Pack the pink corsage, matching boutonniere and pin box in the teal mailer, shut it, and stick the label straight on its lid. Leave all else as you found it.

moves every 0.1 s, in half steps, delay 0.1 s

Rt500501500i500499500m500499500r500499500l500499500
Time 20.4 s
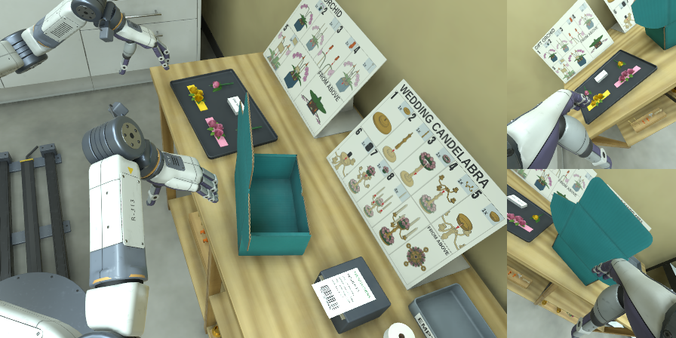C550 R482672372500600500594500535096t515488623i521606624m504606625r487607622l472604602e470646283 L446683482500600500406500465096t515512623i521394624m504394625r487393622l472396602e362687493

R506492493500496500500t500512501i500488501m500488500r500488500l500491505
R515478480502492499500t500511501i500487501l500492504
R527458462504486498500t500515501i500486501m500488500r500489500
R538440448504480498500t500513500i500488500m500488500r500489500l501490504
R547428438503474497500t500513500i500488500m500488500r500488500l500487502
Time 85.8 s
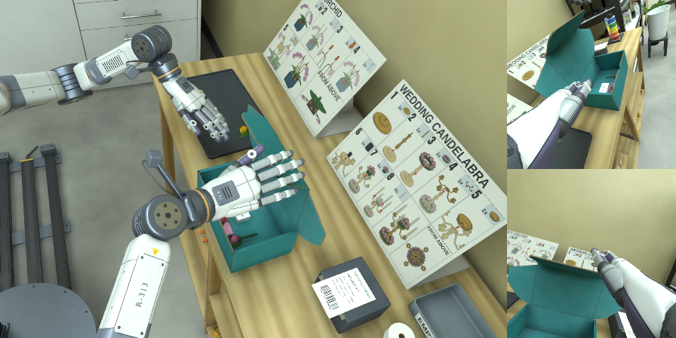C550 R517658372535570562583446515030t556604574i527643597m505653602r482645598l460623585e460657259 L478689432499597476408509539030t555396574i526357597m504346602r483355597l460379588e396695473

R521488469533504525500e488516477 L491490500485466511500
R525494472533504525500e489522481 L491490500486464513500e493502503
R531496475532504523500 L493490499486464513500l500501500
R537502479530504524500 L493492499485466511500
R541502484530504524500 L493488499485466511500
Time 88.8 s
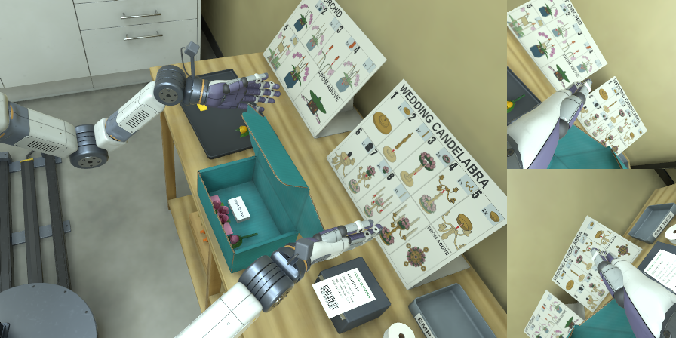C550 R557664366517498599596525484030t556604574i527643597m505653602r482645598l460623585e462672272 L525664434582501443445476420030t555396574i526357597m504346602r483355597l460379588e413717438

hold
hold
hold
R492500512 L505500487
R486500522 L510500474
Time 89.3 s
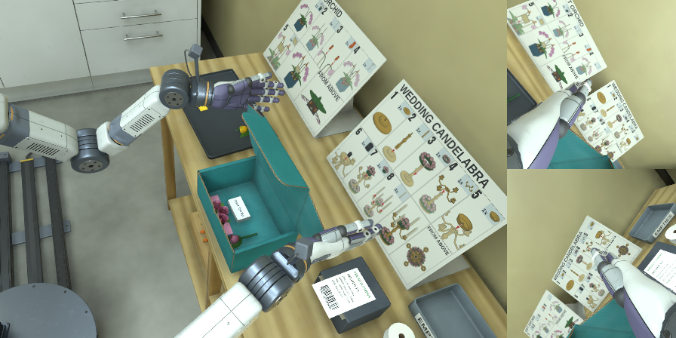C550 R557664367517498599596525484030t556604574i527643597m505653602r482645598l460623585e462672272 L527664434583498445446475419030t555396574i526357597m504346602r483355597l460379588e414718434

R480502520 L507500471
R480502509 L497502477
R480504505 L490502483
R479502503l500501499 L487502482l500498497
R477502503 L487504482l500498497
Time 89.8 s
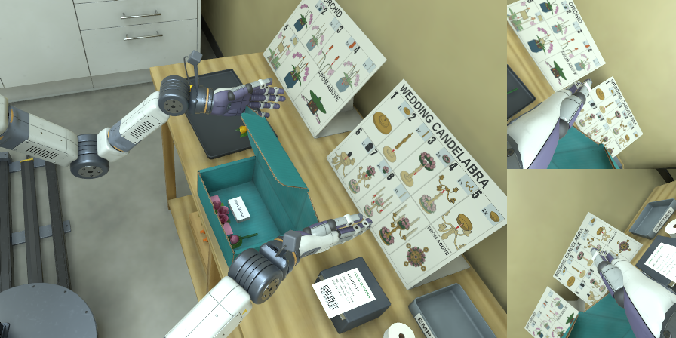C550 R552664370517498599596524484030t556604574i527643597m505653602r482645598l460624585e461676271 L527664428584498445446476419030t555396574i526357597m504346602r483355597l460379587e415719430

R476502504503498501500l499501499 L487504480497502499500l500498497
R474502505503496501500l499499500 L483504477497504499500l499498496
R471504504503496501500l499499501 L482504475497504499500l499498496
R468502506503494501500l499499500 L481504473497504499500l499498496
R464500507503494501500l500498502e492506482 L479502468496506500500l499498496
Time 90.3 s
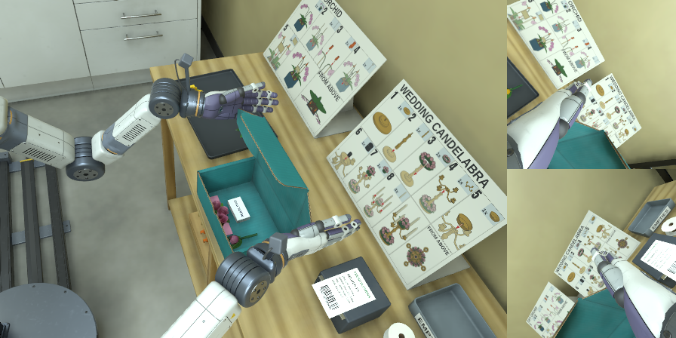C550 R545665369514499599596524486030t556604574i527643597m505653602r482645598l460624583e459679267 L521665424582499443444476420030t555396574i526357597m504346602r483355597l461378587e412721429

R459498512503492503500l500497503 L479498463496508500500l499498495
R456492515503492503500l500498502 L479492459497508497500l499498495
R457484517505492502500 L481484458497508497500l499498494e498504495
R459478516507492501500l500499501 L483478457495508498500l499498494e501496508
R464476518508494503500l500500501 L487474462492506497500l499499496e506490517
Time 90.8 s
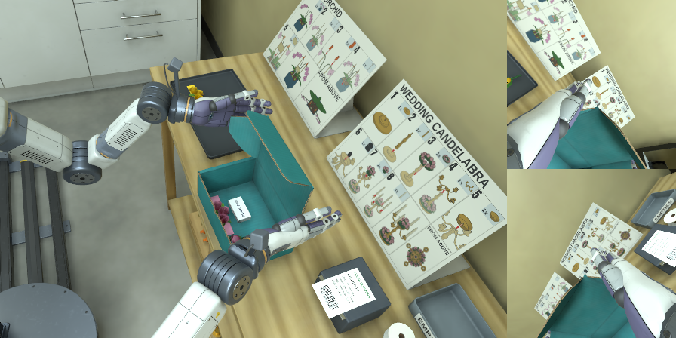C550 R536663371509497600596525492030t556604574i527643597m505653602r482645598l460622585e457680264 L516663415578497438439475424030t555396574i526357597m504346602r483355597l460376584e411723428

R472476517508496503500 L492478468492504497500l499498497e507494506
R483484512 L496486482l500499499
R494494505503498501500l501499501 L499494492497502499500
Ll500501501
Ll500501502
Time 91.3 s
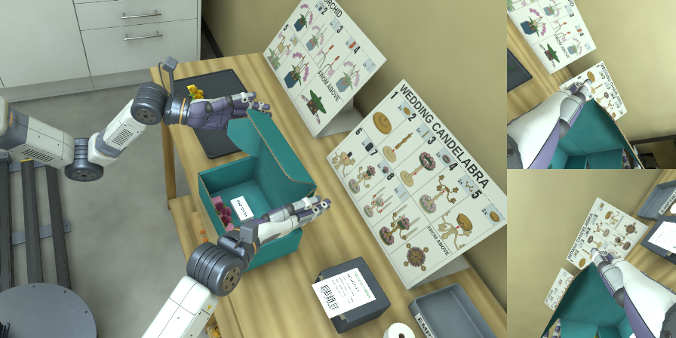C550 R531659374506493600596527496030t556604574i527643597m505653602r482645598l460622586e457681264 L515659410577493436437473427030t555396574i526357597m504346602r483355597l459374579e412722430

Ll500501503
Rl500501499 Ll501501503
L501498497
R496494506503494503500 L504492485495498498500l501502503e505496502
R494486511509490505500 L506486473492498497500e510492502
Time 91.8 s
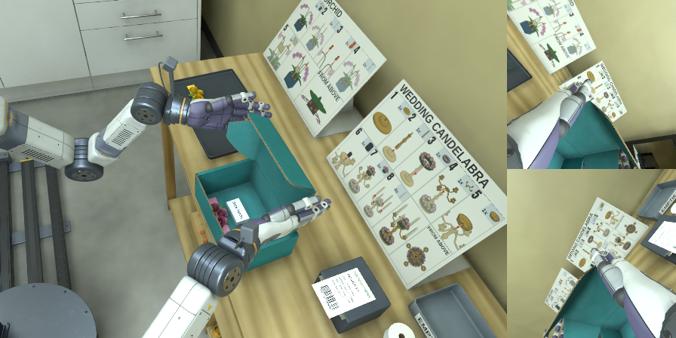C550 R530658374504493600596528498030t556604574i527643597m505653602r482645598l460623585e457680264 L515658409577492436437472428030t555396574i526357597m504346602r483355597l460376583e412721430

R493486518 L508488468492500497500l500501501e513494494
R488492523503496503500 L508492468l500501501e511494495
R478498519503498501500 L503498468497500499500l500501501e507496501
R468502508l499497503 L492500468l500504505e499500503
R457508497504498498500l499497504 L475506469498502496500l500504506e486510498
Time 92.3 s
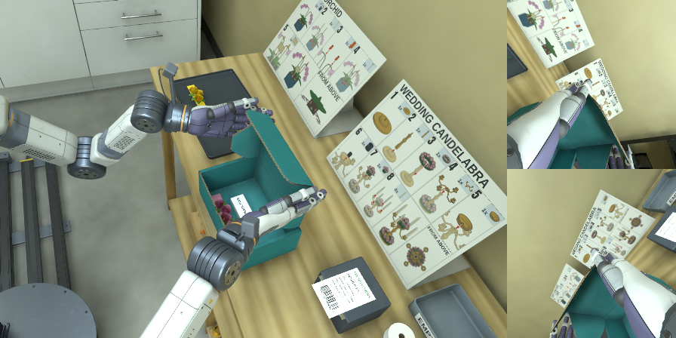C550 R527657377502490599596529501030t556604574i527643597m505653602r483647595l461626581e458679265 L516656403578490438438471427030t555396574i526357597m504346602r483353595l460374580e414720430

R451510489l499496504 L462508469r498503504l500505507e474520492
R450514487r499496504 L456514469e470524487
R450518487503496503500r499496505l499495506 L456518471r498505506l501506507e469524485
R453524488501496506500r499495506l499494507 L459522472495504504500r498504505e469522485
R454530490499496512500r498496505l498494508 L461526471493504508500r498505506l501506506e473520484
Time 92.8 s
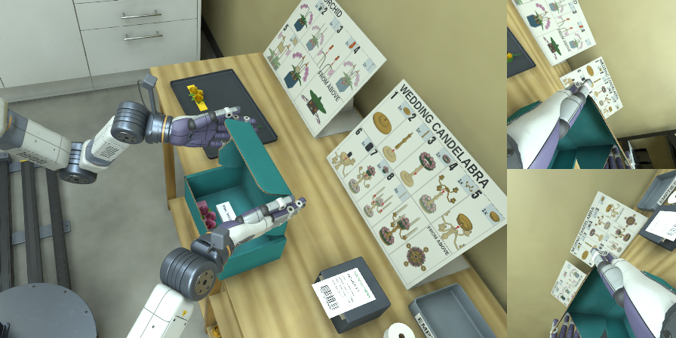C550 R517659372502490599596528501030t556604574i527643597m505653602r484647595l462625582e453687259 L506660397578490438438472427030t555396574i526357597m504346602r484352594l460376583e409724428

R458534490497498517500r497495505l497495506 L464532472492504512500r497505506l500505505e475518487
R464540492496498520500l497495505 L469538474489504516500r496506506e478512499
R470540496496496520500r496496504l498493507 L477538478489504516500r495506506l500504505e481508502
R479536498497496517500r495496504l498497502 L484534483489504516500r494506507
R494516492498496514500l499499500 L489516500491504510500r493506507
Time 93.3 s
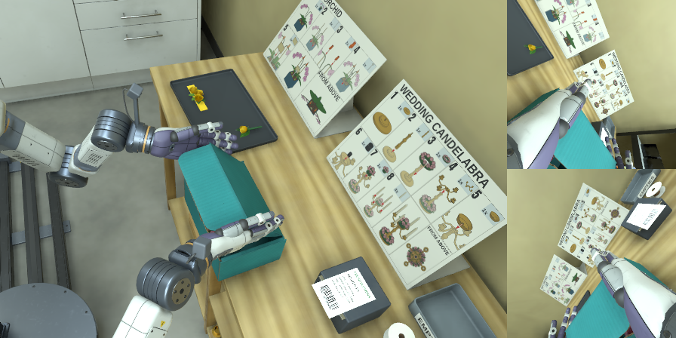C550 R508669369503497600592539498030t556604574i527643597m505653602r485644598l459618590e448689253 L497668393579497439443461428030t555396574i526357597m504346602r486354596l459378586e402728427

R510496483r494496505l500501498 L493496518492504506500r493506507l501503503
R522482471501498506500r493497504l500502497 L491482535494504505500r492506505l502503503
R525474463498498505500r493499501l501502496 L490476542496504506500r493504503
R516466467488494499500r498501498l501503495 L493478543503512507500r497500499l501500501e511474554
R506464473479492492500r503504496l501504495 L500484539509522511500r502495496l499497496e511464569
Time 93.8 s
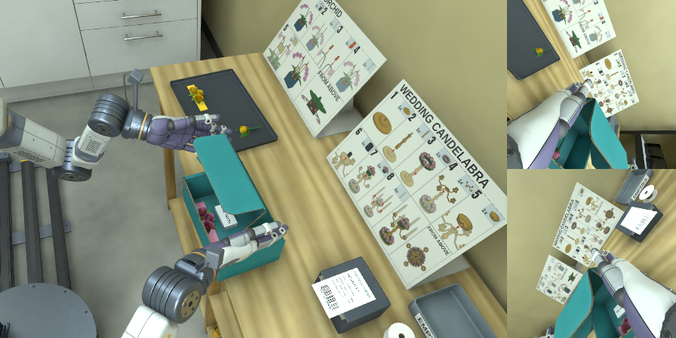C550 R512664362500501600590543499030t556604574i527643597m505653602r478641602l459618590e448681247 L495665400576501435442456431030t555396574i526357597m504346602r478361603l461381590e404724434

R496466486471490484500r504504496l501504495 L507490534515528513500r504494495l499496496e510452581
R492468497468488482500 L511496526517530514500e508448577
R489470500465486481500 L516500521519532513500r502498498e510448568
R488470499468486482500 L517502519519534513500r501500499l500498498
R487472499468486482500 L514500518519534513500l500498498
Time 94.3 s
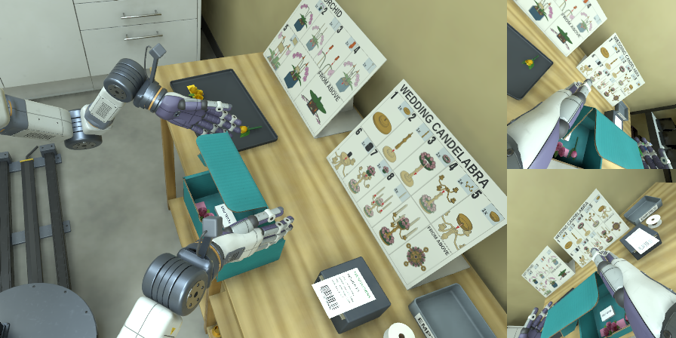C550 R510658360493527596596529499030t556604574i527643597m505653602r482645598l460620589e451670246 L497664406558518420431458441030t555396574i526357597m504347602r482355597l460377586e406714450

R487470501467488480500 L514500518519532513500
R486470504467488480500 L515500515519532513500
R486474504468486482500 L515504515519532513500
R486480508468486482500 L516506512519532513500
R488484516468488482500e518454525 L517510508519532513500
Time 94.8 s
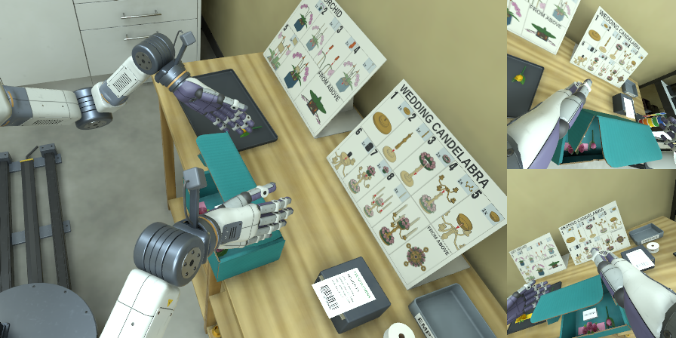C550 R506651360489557581599511505030t556604574i527643597m505653602r482645598l460620588e455657250 L500666410526539412420457457030t555396574i526357597m504347602r482355597l460376584e414699459

R488492527468488482500 L518512505519532513500
R490500535467488480500 L517514503517530514500
R490508542465488481500 L518516501518530516500
R492510545466488482500 L517518499520532515500
R490512546468488482500 L517518499519532513500
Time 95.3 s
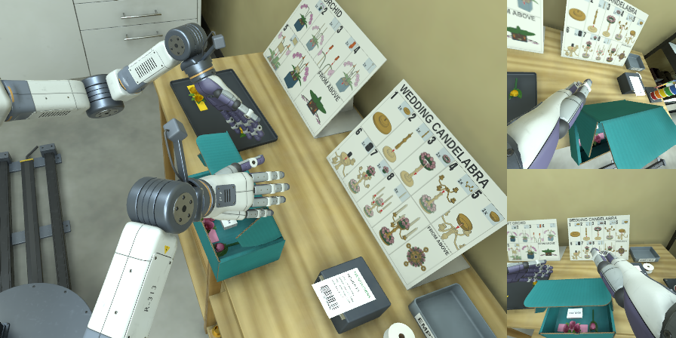C550 R504652367493578562599498514030t556604574i527643597m505653602r482645598l460620588e459649259 L503670411498554416416453472030t555396574i526357597m504347602r482355597l460376584e422690458

R490512546468488482500 L517518499519532513500
R489512544468488482500 L517516499519530513500
R490512546468486482500 L516516497519530513500e537446486
R488512547467486480500e507462560 L516518497519532513500e532442488
R488512547467488480500 L515518500519530513500e531436486
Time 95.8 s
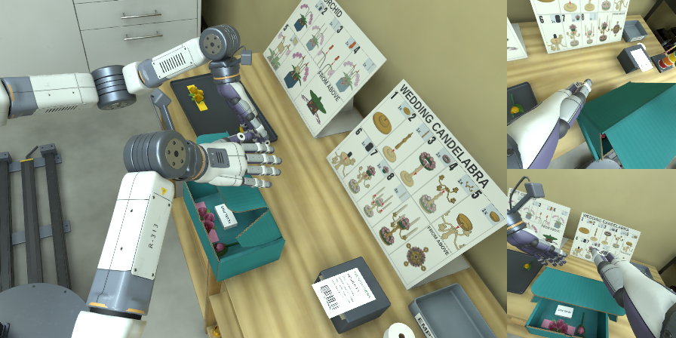C550 R501657379503594533595487529030t556604574i527643597m505653602r482645598l460621588e464639277 L506675411465565433417445490030t555396574i526357597m504347602r482355597l460376584e433675453

R487512545468488482500 L513514499516524511500e525450482
R488514542468488483500 L510510498512518508500
R490512537474490485500 L506506499
R493508529479494487500 L502502499503504501500
R496504515
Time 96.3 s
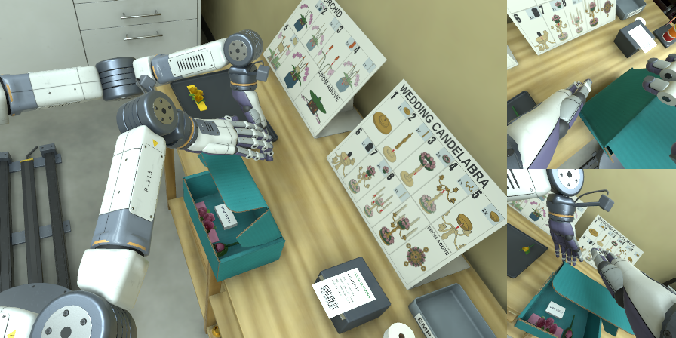C550 R499660388514598510590483540030t556604574i527643597m505653602r482645598l460621588e464633290 L508678412452568444420440496030t555396574i526357597m504347602r482355597l460376584e438667449

R496500506497498497500 L500500500
hold
hold
Rl500503497
R500500500t510493504i499496505m500498502
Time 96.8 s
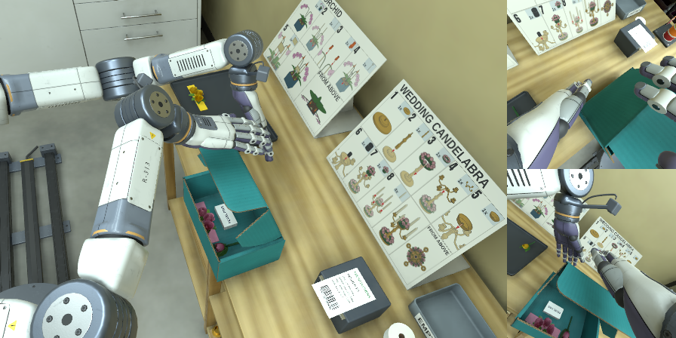C550 R499660389516598507589482542030t556604574i527643597m505653602r482645598l460621588e464631293 L508678412452568445420440496030t555396574i526357597m504347602r482355597l460376584e438667449

Rt522468520i497485515m500487511r501495506l500501499
Rt514437538i495475521m499472518r503485513l503495506
Rt481414545i495468522m499465519r505470521l507491510
Rt442412531m499472512r504470517l510484514
Rt448443514i499486507m500480506r502479510l508487510
